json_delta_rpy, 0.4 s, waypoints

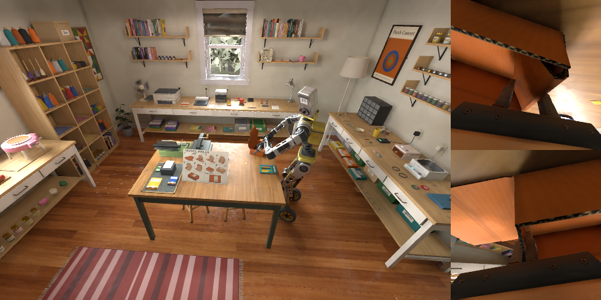R 475 -126 32, 58 4 -81, -7 100 -1, 2. L 470 88 46, 57 -10 -82, -1 99 -12, 43. Base. Camera -4 1769 1234, 37 -74 -56, -89 -45 0

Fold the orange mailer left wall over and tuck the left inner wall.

{"right": {"position": {"x": -3.0, "y": -0.9, "z": -10.2}, "rotation": {"roll": 0.0, "pitch": -0.1, "yaw": -0.1}, "grip": 0.04}, "left": {"position": {"x": 2.0, "y": 2.8, "z": -12.2}, "rotation": {"roll": 6.1, "pitch": -0.7, "yaw": 0.1}, "grip": 0.38}}
